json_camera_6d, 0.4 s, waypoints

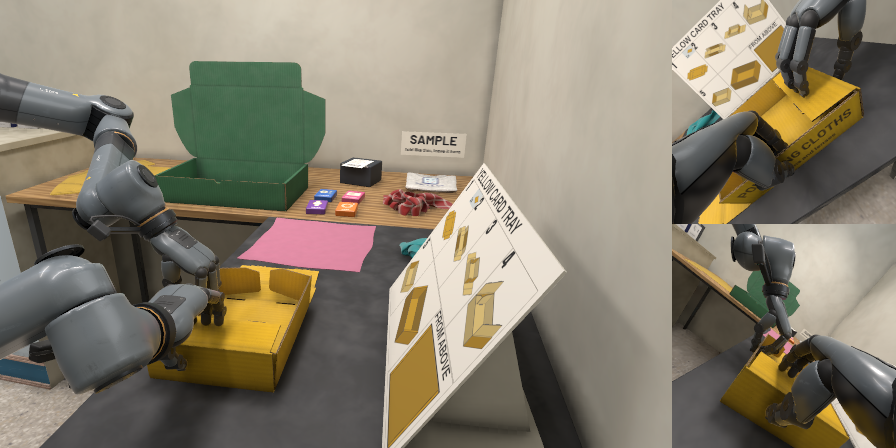R -207 161 638, 6 66 75, 15 -75 64, 52, tips 17 13 124, 27 80 125, 6 82 126, -16 81 121. L -245 141 769, -6 93 35, -98 -13 17, 0, tips 17 -38 123, 24 -52 124, 6 -52 123, -13 -51 121. Base. Camera 444, 1 -93 -35
{"right": {"position": [-0.207, 0.161, 0.638], "rotation": [-0.987, -0.074, 0.142, 0.149, -0.750, 0.645], "gripper": 0.052, "thumb": [0.017, 0.013, 0.124], "index": [0.027, 0.080, 0.125], "middle": [0.006, 0.082, 0.126], "ring": [-0.016, 0.081, 0.121]}, "left": {"position": [-0.245, 0.141, 0.769], "rotation": [-0.208, 0.333, -0.920, -0.976, -0.128, 0.175], "gripper": 0.000, "thumb": [0.017, -0.038, 0.123], "index": [0.024, -0.052, 0.124], "middle": [0.006, -0.052, 0.123], "ring": [-0.013, -0.051, 0.121]}, "base": [0.000, 0.000, 0.000]}

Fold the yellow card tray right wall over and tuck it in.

{"right": {"position": [-0.206, 0.161, 0.636], "rotation": [-0.987, -0.078, 0.140, 0.148, -0.782, 0.606], "gripper": 0.052, "thumb": [0.017, 0.012, 0.123], "index": [0.027, 0.080, 0.124], "middle": [0.006, 0.080, 0.125], "ring": [-0.016, 0.080, 0.121]}, "left": {"position": [-0.245, 0.144, 0.770], "rotation": [-0.208, 0.332, -0.920, -0.976, -0.125, 0.175], "gripper": 0.000, "thumb": [0.020, -0.062, 0.112], "index": [0.023, -0.038, 0.117], "middle": [0.006, -0.049, 0.122], "ring": [-0.013, -0.047, 0.119]}, "base": [0.000, 0.000, 0.000]}
